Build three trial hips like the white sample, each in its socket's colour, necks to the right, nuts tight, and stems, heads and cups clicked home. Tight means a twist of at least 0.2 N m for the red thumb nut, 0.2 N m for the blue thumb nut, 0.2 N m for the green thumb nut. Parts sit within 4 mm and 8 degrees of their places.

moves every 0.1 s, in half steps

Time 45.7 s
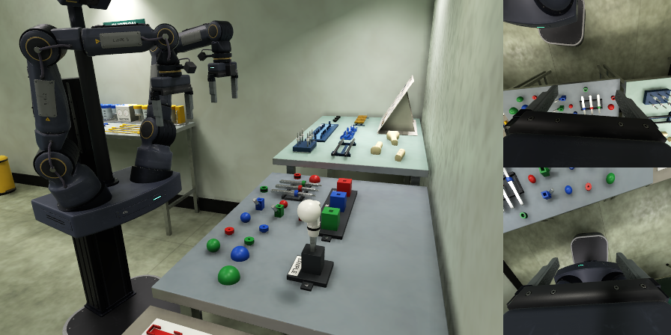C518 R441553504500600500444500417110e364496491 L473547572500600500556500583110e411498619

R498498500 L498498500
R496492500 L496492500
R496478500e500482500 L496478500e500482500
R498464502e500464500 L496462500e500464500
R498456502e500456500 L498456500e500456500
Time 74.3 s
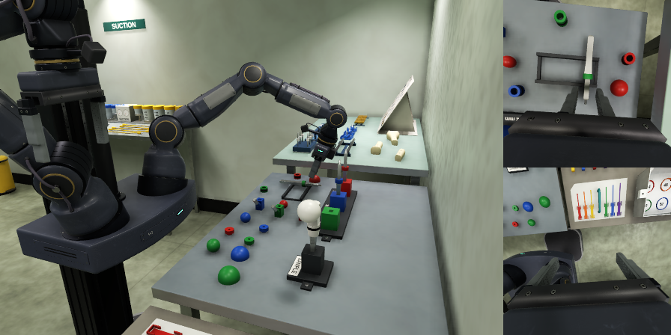C518 R424542390500600500461500408110e350497412 L550617553468594513538500592033e498528557

L498538500
L498538500
L498530500500500500467
L498520500
L498512500
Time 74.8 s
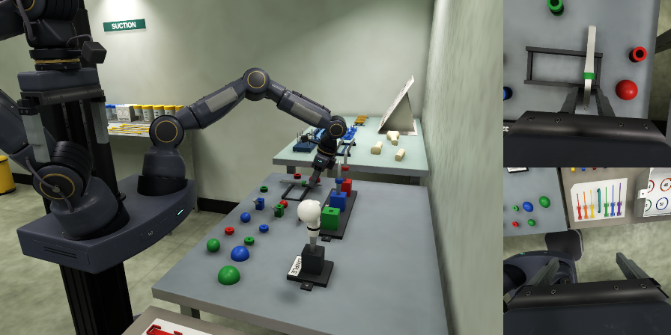C518 R424542390500600500461500408110e350497412 L550626553468594513539500592033e501533557

L498504500
hold
hold
L498486500
L498470498500500498500
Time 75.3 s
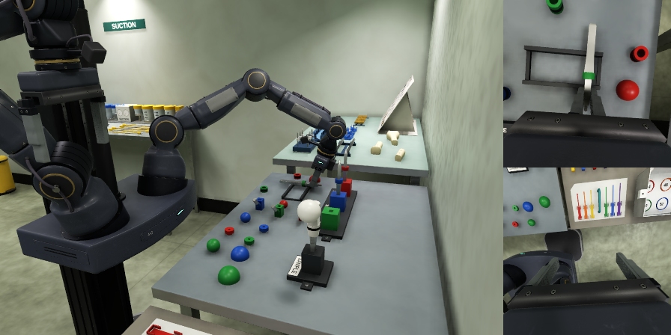C518 R424543390500600500461500408110e350497412 L550626553468594513538500592011e501533557

L499442490498500494500
L500420478495502490500
L500412454490512477500
L502414428483524464500e437418515
L501426416477538462500
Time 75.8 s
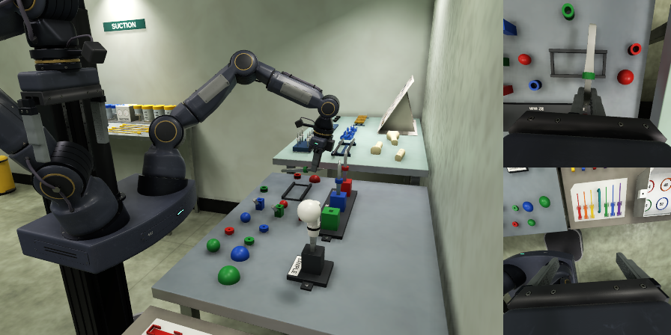C518 R424543390500600500461500408110e350497412 L550607543486599508547500588011e490516558

L501440414473548462500
L499452410469552463500
L498454405465552465500
L496456397459540465500
L497454385451524462500
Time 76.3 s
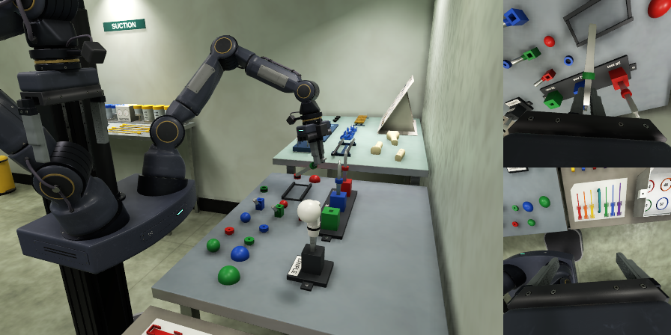C518 R424543390500600500461500408110e350497412 L551593517518595476580500560011e476506564

L499456386453498462500
L501458394455476464500
L500468426466472473500
L499480458479476482500
L500488472487480489500
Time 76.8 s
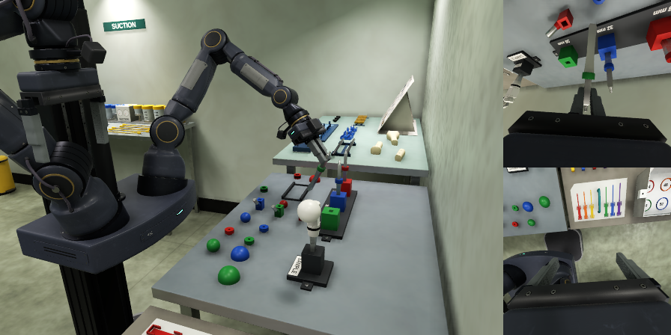C518 R424543390500600500461500408110e350497412 L551585494549573453571499571011e470500563

L500488474489480489500
L500490474489480489500
L498488474489482489500
L498488474491484487500
L500488476491484487500
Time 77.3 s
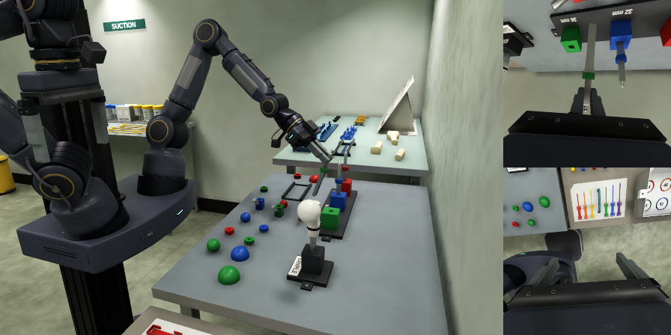C518 R424543390500600500461500408110e350497412 L551582487564563455558500582011e466493547

L500488476491484487500
L500488478493484485500
L500488478493484485500
L500490476493484485500
L499492462490484479500e500506426
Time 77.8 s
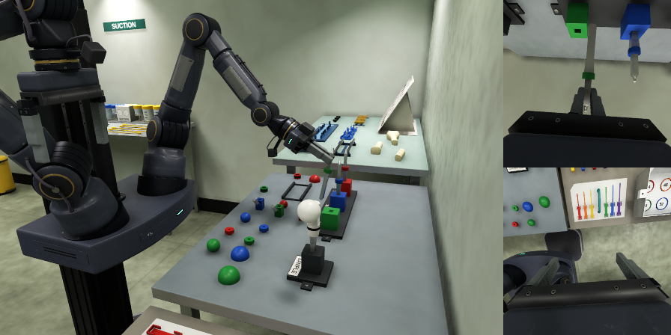C518 R424543390500600500461500408110e350497412 L552580480577551461545500589011e462490528

L498494450486484471500e507516414
L497502464490490477500
L495512482495496488500
L496510496
hold
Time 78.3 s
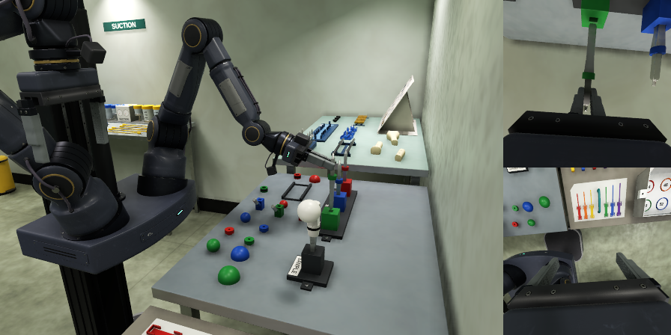C518 R424543390500600500461500408110e350497412 L551581472587535465538499593011e465494513

hold
hold
L498500500498502498500
L498504500
L498508502
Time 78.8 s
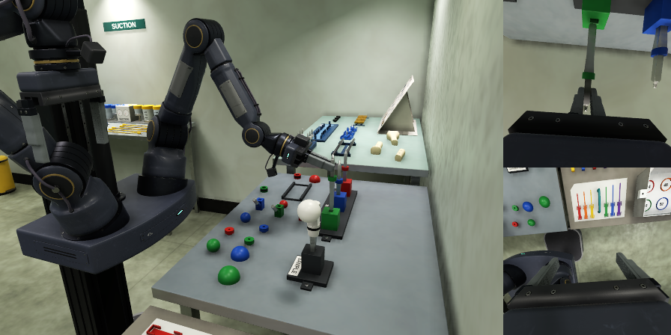C518 R424543390500600500461500408110e350497412 L551582472587534464539500592011e466494513

L498508502
L498508502
L500510502
L500510502
L498510502
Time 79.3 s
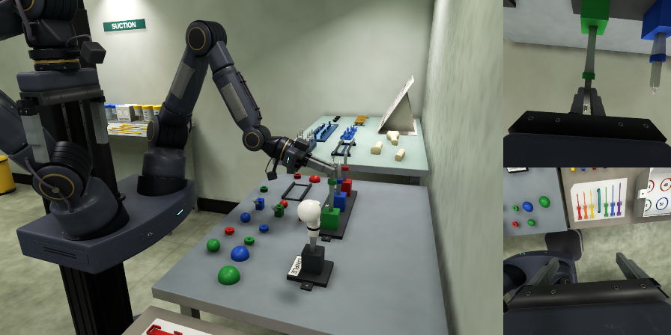C518 R424543390500600500461500408110e350497412 L551585472587534464539500592011e467496512

L498510500
L498510502
L498510502
L498510502
L498510500
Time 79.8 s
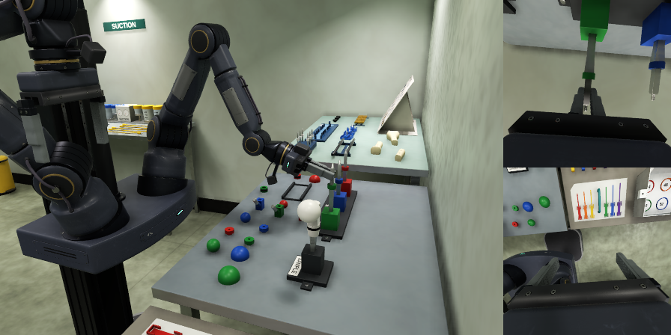C518 R424543390500600500461500408110e350497412 L551588472587534464539499592011e470498510

L498508500
L500508500
L500510502
L498510502
L498510502498500500500
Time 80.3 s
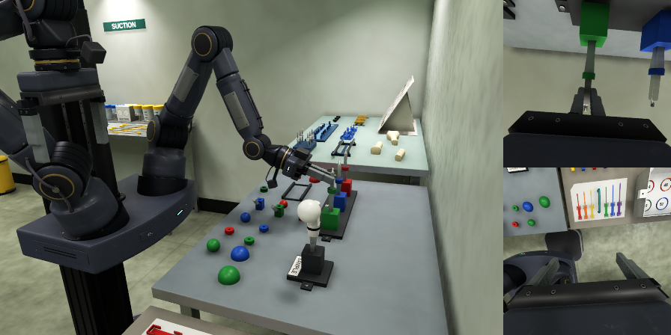C518 R424543390500600500461500408110e350497412 L551591472587534464539499592011e472500508

L498510500
L498510500
L498508500
L498508500
L498510500
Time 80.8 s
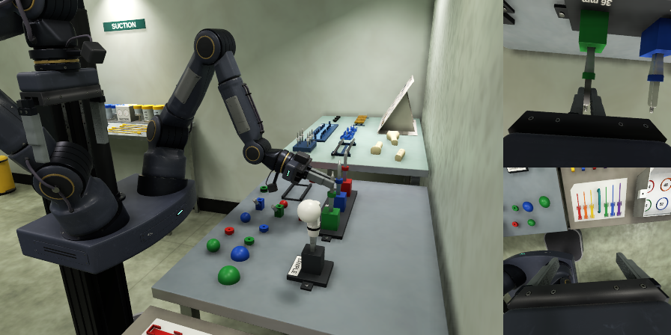C518 R424543390500600500461500408110e350497412 L551594472587534464538499592011e474502507

L498510500
L498510500
L498510500
L498516500
L498520500
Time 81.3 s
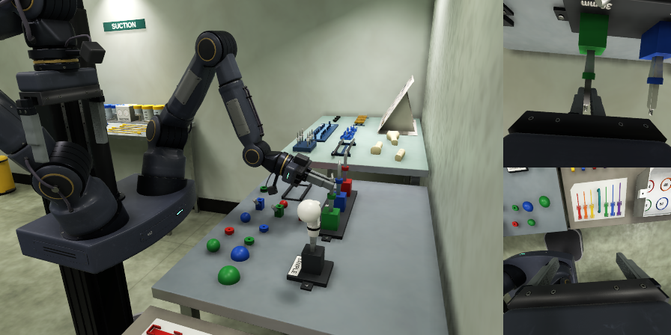C518 R424542390500600500461500408110e350497412 L551595472588532464538500593011e475503505

L498524500
L500528498
L500532498
L500502498502502504500
hold
